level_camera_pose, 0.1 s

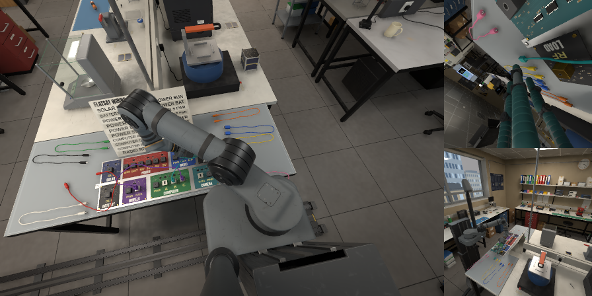R -30 767 392, 83 54 17, -52 84 -11, 33. Base. Camera 1706, 0 89 46, 100 0 0
R493692348583554517448584489033 B500500500

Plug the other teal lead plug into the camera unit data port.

R494696348582554518447584488033
